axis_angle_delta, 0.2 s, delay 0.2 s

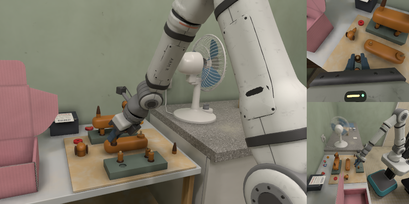R 608 -56 109, 62 12 -78, 19 -98 0, 17. Camera -6 389 445, 67 -69 -26, -70 -71 5

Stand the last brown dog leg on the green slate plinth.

position: -5.9 1.1 -1.5; rotation: 0.03 0.04 -1.00 3.6; gripper: 0.0
